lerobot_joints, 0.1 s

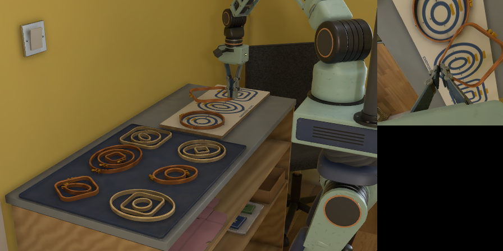R joints 45 56 5 78 -7 48 60, 470 -394 87, -1 0 -100, 99 -12 -1, 7. Torso joints 433. Base. Camera -181 1297 693, 41 -83 -38, -90 -44 0
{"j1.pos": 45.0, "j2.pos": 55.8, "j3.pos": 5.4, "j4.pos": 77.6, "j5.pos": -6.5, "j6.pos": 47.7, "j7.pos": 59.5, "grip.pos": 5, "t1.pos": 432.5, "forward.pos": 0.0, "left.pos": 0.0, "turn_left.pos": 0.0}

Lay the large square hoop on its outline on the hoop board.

{"j1.pos": 45.9, "j2.pos": 58.3, "j3.pos": 3.1, "j4.pos": 72.1, "j5.pos": -3.8, "j6.pos": 49.8, "j7.pos": 64.8, "grip.pos": 0, "t1.pos": 432.5, "forward.pos": 0.0, "left.pos": 0.0, "turn_left.pos": 0.0}
